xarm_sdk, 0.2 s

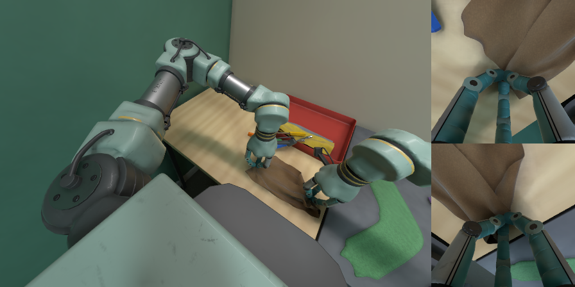R 402 -79 29, 0 7 -100, 34 -94 -7, 0, tips 0 -4 147, 8 4 149, -6 4 149. L 403 113 18, 0 -7 -100, -38 -92 7, 0, tips 0 7 147, 7 -2 148, -10 -4 148. Base. Camera 85 49 482, 49 41 -77, 64 -77 0
right.set_servo_cartesian([401.7, -79.2, 29.2, -176.2, -1.4, 19.8])
right.set_gripper_position(0)
right.move_thumb(0.0, -4.2, 147.1)
right.move_index(8.2, 3.9, 149.4)
right.move_middle(-6.1, 4.0, 149.1)
left.set_servo_cartesian([402.7, 113.1, 17.8, 176.1, -1.4, -22.0])
left.set_gripper_position(1)
left.move_thumb(0.0, 6.8, 147.0)
left.move_index(6.6, -1.5, 147.9)
left.move_middle(-9.7, -4.2, 148.4)
base.move(0.0, 0.0, 0.0)

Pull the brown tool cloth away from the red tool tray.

right.set_servo_cartesian([401.6, -79.0, 29.2, -176.2, -1.4, 19.8])
right.set_gripper_position(94)
right.move_thumb(0.0, 10.9, 138.3)
right.move_index(-15.0, -8.7, 133.4)
right.move_middle(16.3, -9.1, 133.6)
left.set_servo_cartesian([402.6, 113.0, 16.7, 176.0, -1.4, -22.0])
left.set_gripper_position(59)
left.move_thumb(0.0, -7.7, 138.7)
left.move_index(-13.6, 8.6, 133.6)
left.move_middle(13.3, 7.8, 134.5)
